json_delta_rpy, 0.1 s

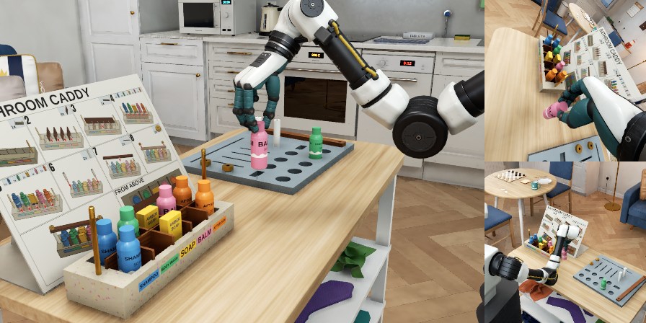R 576 -234 186, 0 0 -100, 71 70 0, 13, tips 14 31 124, 24 60 126, 6 58 125, -10 43 56, -22 42 51. Base. Camera 375 697 429, 23 -92 -32, -97 -24 -1

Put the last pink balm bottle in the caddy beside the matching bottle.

{"arm": {"position": {"x": 8.1, "y": 22.0, "z": 5.7}, "rotation": {"roll": 0.0, "pitch": 0.1, "yaw": 0.4}, "grip": 0.00}}
